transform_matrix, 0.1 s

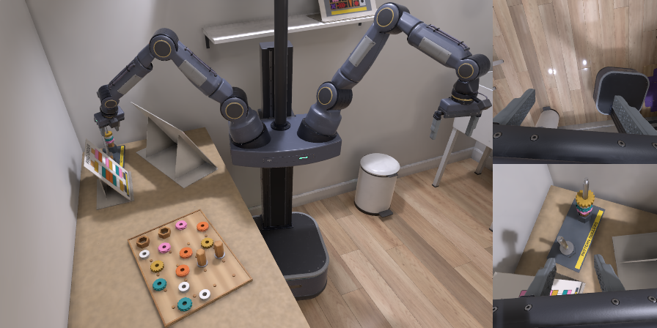R -51 -749 1009, -39 -31 -87, -61 79 0, 53. L 388 497 1120, 0 0 -100, 0 -100 0, 110. Base. Camera 1331 -228 1730, -82 4 -57, 8 100 -5
right matrix: -0.688 -0.610 -0.393 -0.051 -0.527 0.792 -0.308 -0.749 0.499 -0.005 -0.867 1.009; gripper: 0.053
left matrix: 1.000 0.000 -0.002 0.388 0.000 -1.000 0.000 0.497 -0.002 0.000 -1.000 1.120; gripper: 0.110
base: 0.000 0.000 0.000

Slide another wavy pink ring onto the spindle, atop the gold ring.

right matrix: -0.691 -0.604 -0.399 -0.001 -0.525 0.797 -0.297 -0.724 0.497 0.004 -0.868 1.003
left matrix: 1.000 0.000 -0.001 0.388 0.000 -1.000 -0.001 0.497 -0.001 0.001 -1.000 1.120
